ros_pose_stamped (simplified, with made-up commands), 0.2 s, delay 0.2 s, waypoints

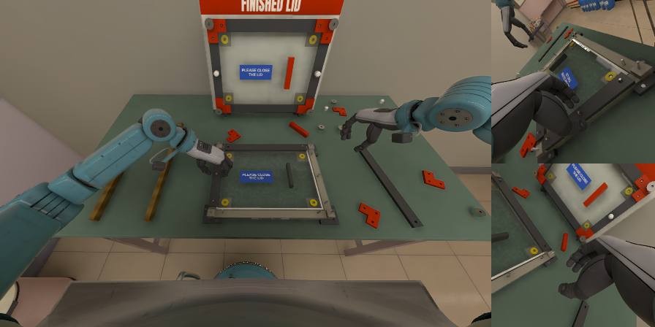R 493 -319 138, 1 0 -100, 95 31 1, 34, tips 15 22 125, 24 71 125, 6 71 125. L 446 97 42, 1 -1 -100, -1 100 -1, 34, tips 14 -23 124, 24 -73 125, 7 -71 125. Base. Head 0 55. Camera 160 0 501, 57 0 -82, 0 -100 0
right_pose: {position: {x: 0.4931, y: -0.3190, z: 0.1378}, orientation: {x: 0.587, y: 0.810, z: 0.003, w: 0.001}}
right_gripper: {position: 0.0338}
right_thumb: {thumb_x: 0.0149, thumb_y: 0.0221, thumb_z: 0.1247}
right_index: {index_x: 0.0241, index_y: 0.0711, index_z: 0.1255}
right_middle: {middle_x: 0.0060, middle_y: 0.0707, middle_z: 0.1253}
left_pose: {position: {x: 0.4458, y: 0.0971, z: 0.0420}, orientation: {x: -0.006, y: 1.000, z: -0.005, w: 0.007}}
left_gripper: {position: 0.0339}
left_thumb: {thumb_x: 0.0142, thumb_y: -0.0230, thumb_z: 0.1243}
left_index: {index_x: 0.0237, index_y: -0.0727, index_z: 0.1249}
left_middle: {middle_x: 0.0065, middle_y: -0.0712, middle_z: 0.1247}
base: {forward: 0.0000, left: 0.0000, turn_left: 0.000}
head: {pan: -0.001, tilt: 0.961}

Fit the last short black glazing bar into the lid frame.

right_pose: {position: {x: 0.4933, y: -0.3195, z: 0.1377}, orientation: {x: 0.587, y: 0.810, z: 0.003, w: 0.001}}
right_gripper: {position: 0.0345}
right_thumb: {thumb_x: 0.0147, thumb_y: 0.0223, thumb_z: 0.1247}
right_middle: {middle_x: 0.0060, middle_y: 0.0703, middle_z: 0.1252}
left_pose: {position: {x: 0.4758, y: 0.1271, z: 0.0820}, orientation: {x: -0.122, y: 0.992, z: -0.004, w: 0.005}}
left_gripper: {position: 0.0377}
left_thumb: {thumb_x: 0.0147, thumb_y: -0.0206, thumb_z: 0.1243}
left_index: {index_x: 0.0236, index_y: -0.0733, index_z: 0.1249}
left_middle: {middle_x: 0.0065, middle_y: -0.0725, middle_z: 0.1247}
base: {forward: 0.0000, left: -0.0003, turn_left: 0.000}
head: {pan: 0.001, tilt: 0.961}
